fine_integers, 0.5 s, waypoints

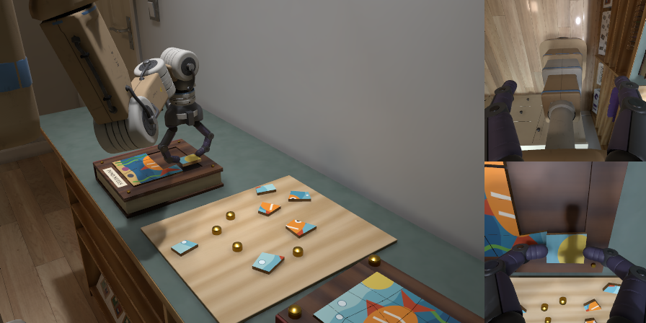R 197 -560 68, 0 0 -100, -3 -100 0, 42, tips 0 -29 131, 0 29 131. L 282 -31 330, 0 0 -100, 0 -100 0, 126, tips 0 75 146, 0 -74 147. Base. Camera -726 -132 551, 76 -48 -44, -55 -84 -3
19731,-55984,6839,31388,-473,-26,4154,0,-2890,13057,0,2925,13091,28233,-3059,32970,-31401,4,32,12610,0,7457,14601,0,-7404,14655,0,0,0

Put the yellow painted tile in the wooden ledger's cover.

19622,-56152,6439,31282,-302,888,2695,0,-1901,12650,0,1518,12542,28279,-3043,32955,-31412,4,17,12610,0,7457,14601,0,-7404,14655,2,-1,0
